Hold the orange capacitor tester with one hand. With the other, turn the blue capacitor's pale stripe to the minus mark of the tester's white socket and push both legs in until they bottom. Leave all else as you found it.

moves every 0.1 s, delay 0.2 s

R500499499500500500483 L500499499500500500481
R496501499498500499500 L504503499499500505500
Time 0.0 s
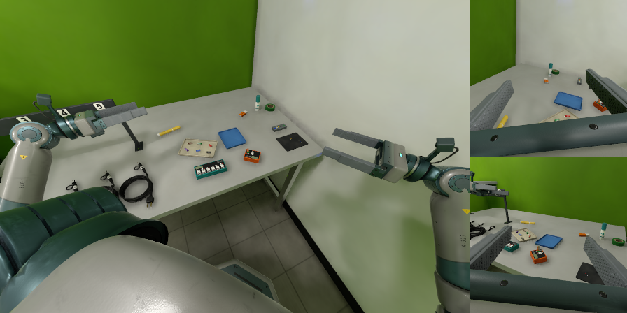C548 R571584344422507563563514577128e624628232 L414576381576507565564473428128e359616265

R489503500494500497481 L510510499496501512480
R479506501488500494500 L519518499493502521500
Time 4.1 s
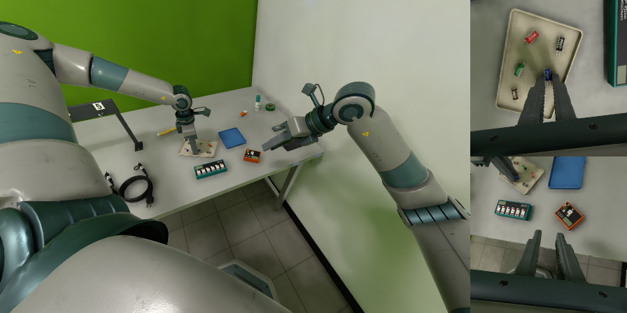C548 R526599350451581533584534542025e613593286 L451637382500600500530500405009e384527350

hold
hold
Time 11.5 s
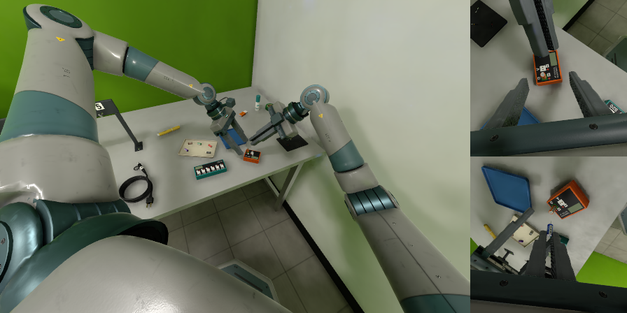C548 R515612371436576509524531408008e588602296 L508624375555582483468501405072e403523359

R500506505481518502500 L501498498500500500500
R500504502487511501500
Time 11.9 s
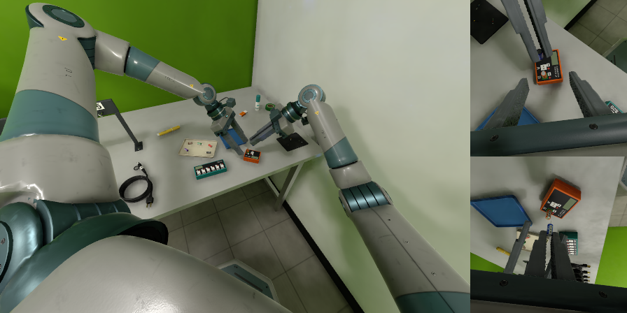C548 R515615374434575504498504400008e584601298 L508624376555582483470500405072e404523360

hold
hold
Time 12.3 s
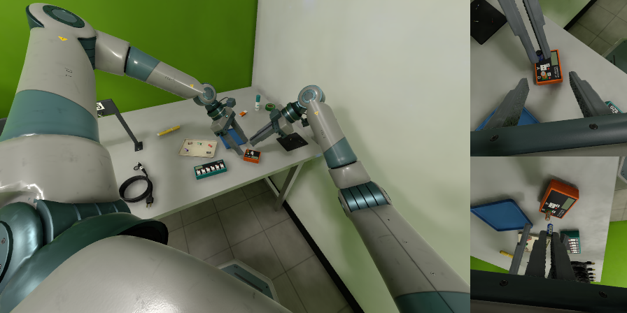C548 R515615375434575504495501400008e584601298 L508624376555582483470500405072e404523360

R500522499499498500500 L520528493
R501520499 L518525494
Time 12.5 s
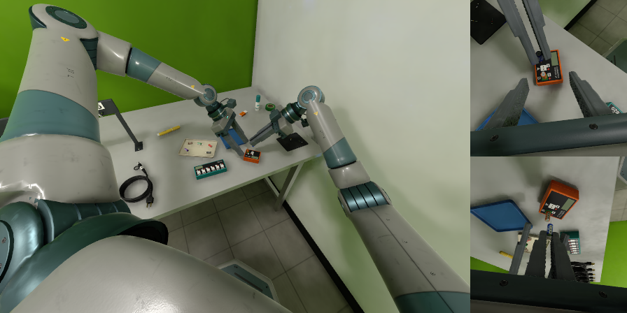C548 R516617375434575503496500400008e584601299 L509626375555582483470500405072e405523361

R501513499 L512517495
R500507499 L507509496
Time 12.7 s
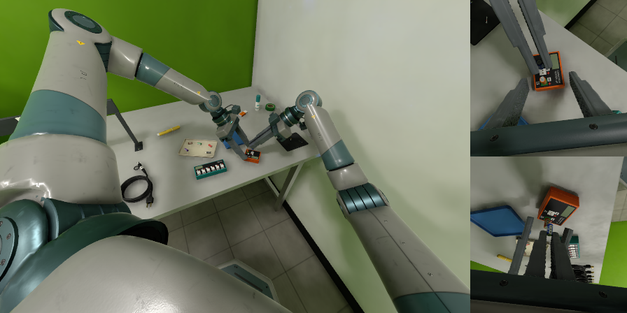C548 R515621375434575502497500400008e583602298 L513631374555582482469500405072e410525363

L503503498
hold
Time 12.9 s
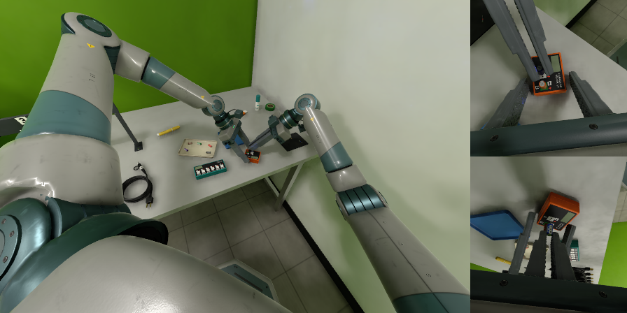C548 R515624375434575502497500400008e583603297 L515635373555582482470500405072e413527364

hold
L500499499500500500460
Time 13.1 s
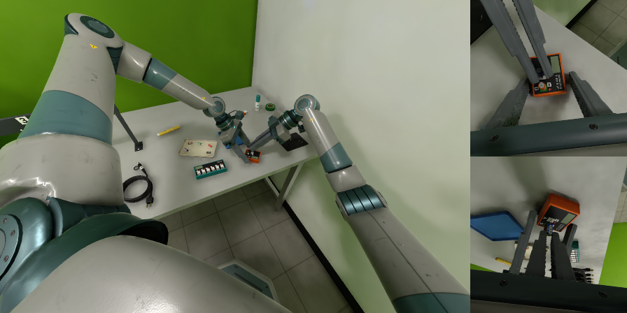C548 R515624375434575502497500400008e583604297 L515635373555582483470500405072e414527365

L500499498500500500460
L500499498500500500460
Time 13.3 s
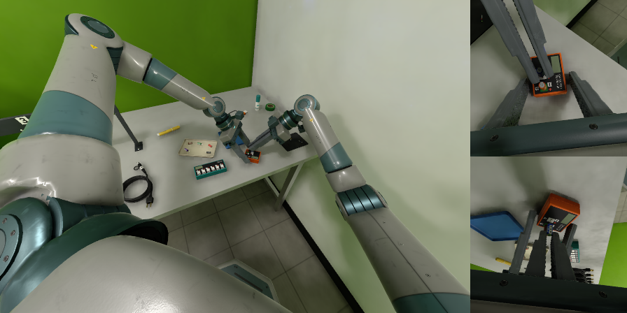C548 R515624375434575502497500400008e583604297 L515635373555582483470500405069e414527365

L500499498500500501490
L500499499500500501490
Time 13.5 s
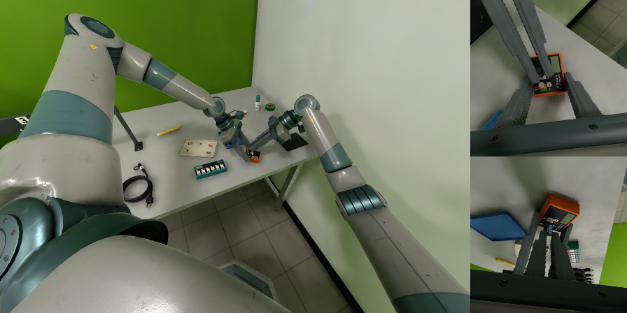C548 R515624375434575502497500400008e583604297 L515635373555582483470500405054e414527365

L500499499500500500490
hold
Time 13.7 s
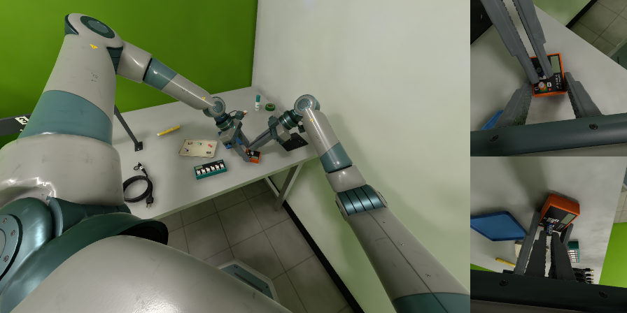C548 R515624375434575502497500400008e583604297 L515635373554582483470500405054e414527365

hold
hold
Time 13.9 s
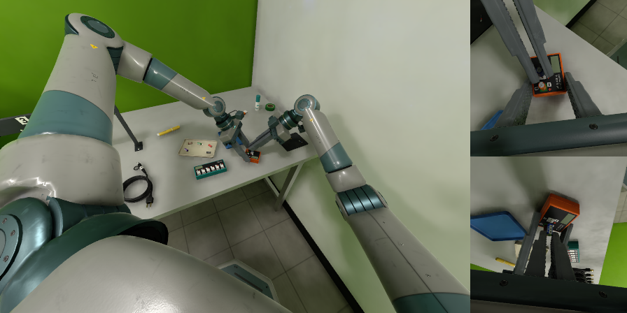C548 R515624375434575502497500400008e583604297 L515635373555582482470500405054e414527365

hold
hold
hold
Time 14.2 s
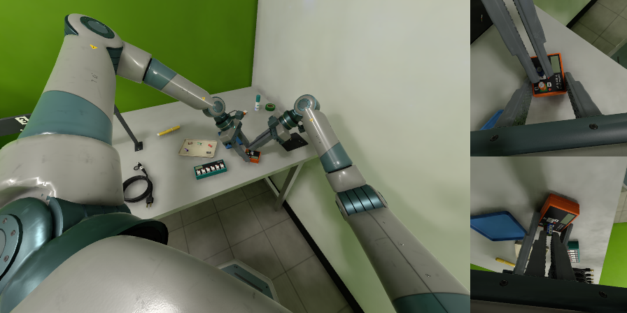C548 R515624375434575502497500400008e583604297 L515635373555582483470500405054e414527365

hold
R500499499500500501500
R500500499
R500501499
R500501498
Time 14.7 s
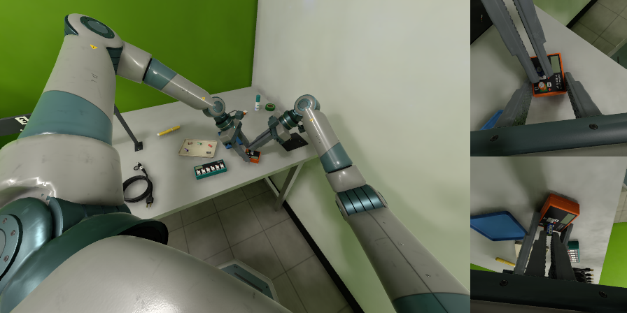C548 R515624375433575502497500400008e583604297 L515635373555582483470500405054e414527365

R500502498
R501503498
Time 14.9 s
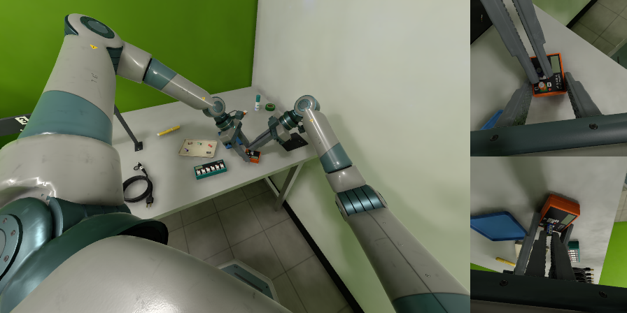C548 R515625375433574502497500400008e583604297 L515635373555582483470500405054e414527365

R501504498
R501504499
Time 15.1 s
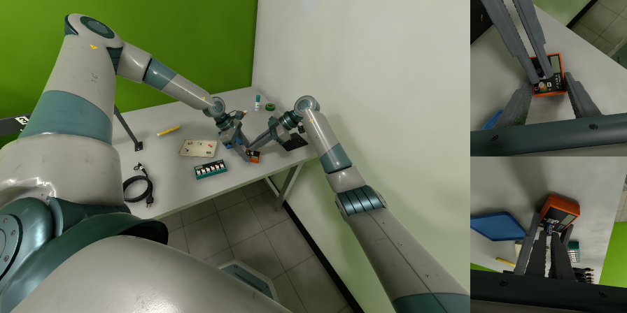C548 R515625375433574502497500400008e583604297 L515635373555582483470500405054e414527365

R501505499
R500506499
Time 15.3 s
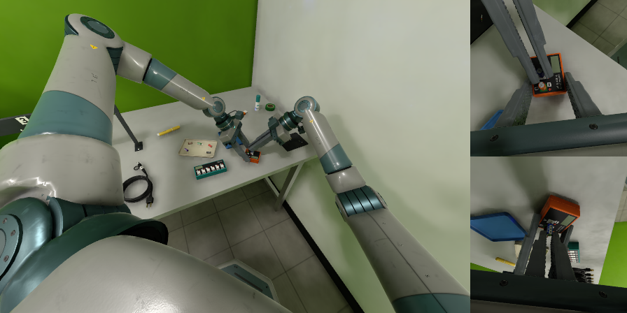C548 R515625375433574502497500400008e583604297 L515635373555582483470500405054e414527365

hold
hold
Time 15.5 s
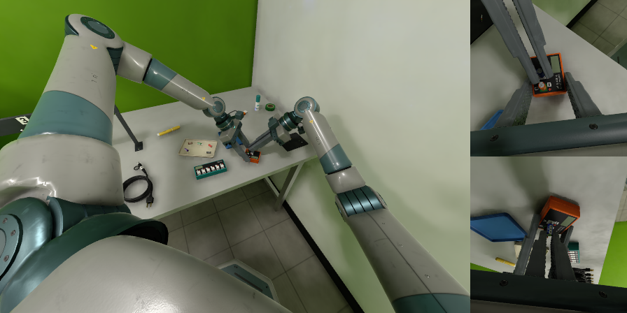C548 R515626375433574502497500400008e583605297 L515635374555582483470500405054e414527365

hold
hold
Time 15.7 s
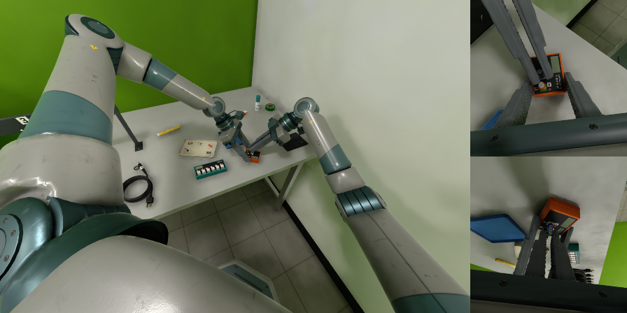C548 R515627375433574502497500400008e583605297 L515635374555582483470500405054e414527365

R500499499
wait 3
R500499499500500500510 L501499498500500500517
hold
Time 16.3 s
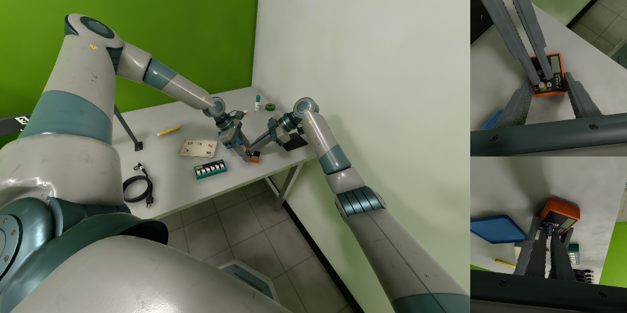C548 R515627375433574502497499400008e583605297 L515635373555582483470500405054e414527365

hold
hold
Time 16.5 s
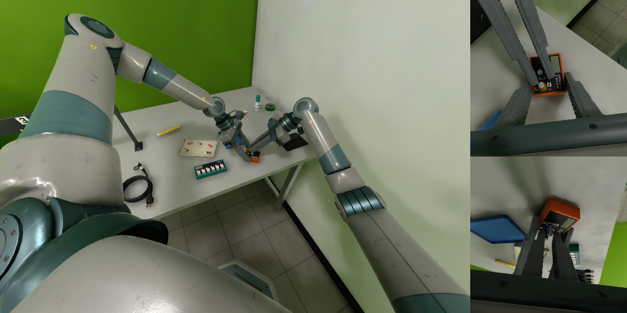C548 R515627375433574502497499400018e583605297 L515635373555582483470500405069e414527365

R501498498 L500498499
R505491498 L496490500
R509482498 L491480502
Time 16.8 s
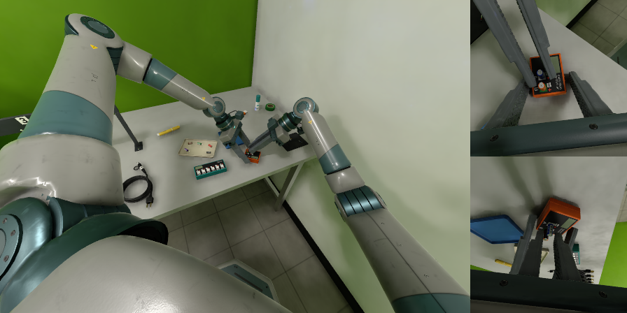C548 R515627375433574501497499400018e583605297 L515635373555582483470500405071e414527365

R515469498 L485467503
R520459498501500500532 L480457504
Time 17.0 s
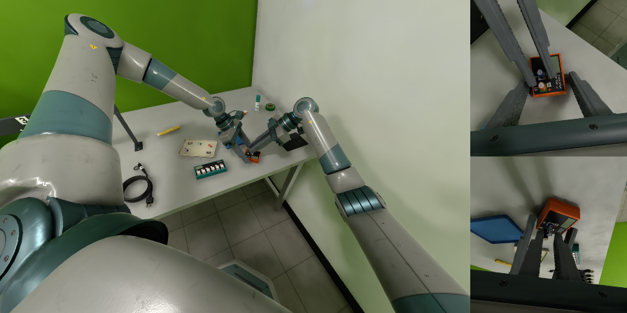C548 R515626375433574501497499400018e583604297 L515635373555582482470500405071e414527365

R524453498 L477451505
R526452498500500500500 L477450505
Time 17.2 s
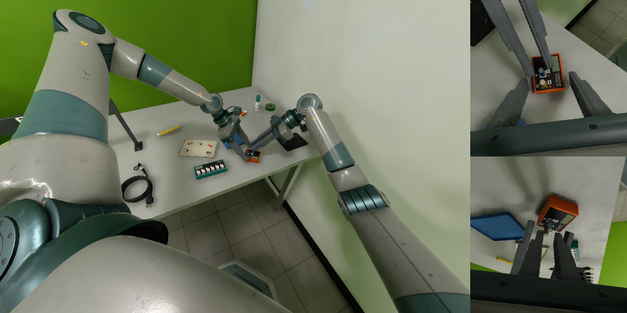C548 R518622375433574501497499400018e585602297 L513630374555582483470500405071e410525363

R522459498e519470506 L480457505
R517468498e516473505 L485467504
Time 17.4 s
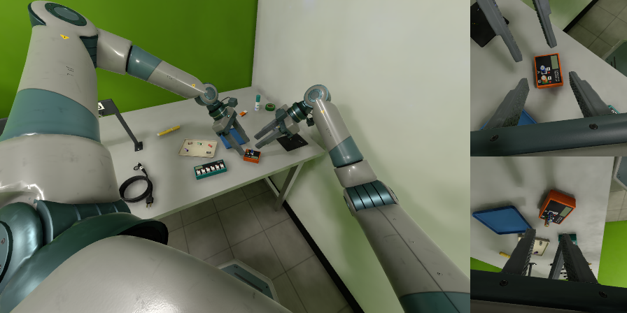C548 R522614375433574502497500400050e588598298 L509621375555582483470500405071e404521359

R510481499 L491480502
R505490499
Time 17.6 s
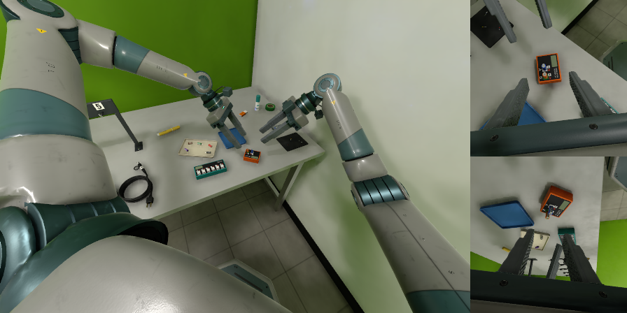C548 R526606375433574502497500400050e591593299 L505613377555582483470500405071e399518356

hold
hold
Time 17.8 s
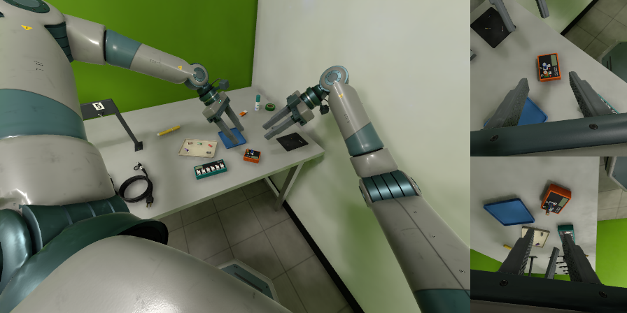C548 R529602375433575502497500400050e594589300 L503609378555582483470500405071e396517354

hold
hold
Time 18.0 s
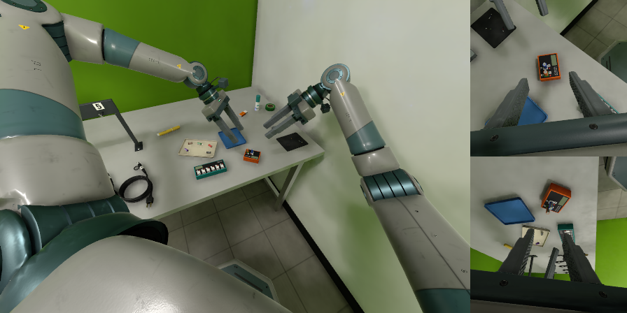C548 R529601375433574502497500400050e594589300 L502608378555582483470500405071e396517354

hold
hold
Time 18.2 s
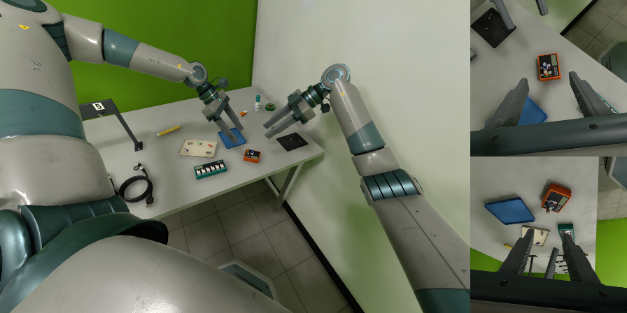C548 R529601375433574502497500400050e594589300 L502608378555582483470500405071e396517354

hold
hold
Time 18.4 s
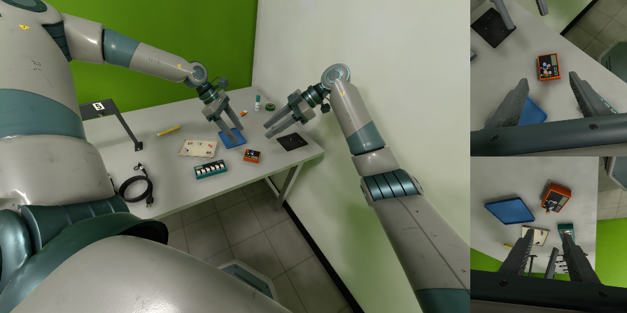C548 R529601375433574502497500400050e594589300 L502608378555582483470500405071e396517354

hold
hold
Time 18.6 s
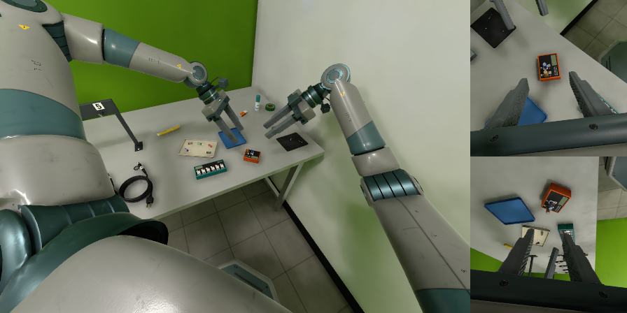C548 R529601375433574502497500400050e594589300 L502608378555582483470500405071e396517354

done
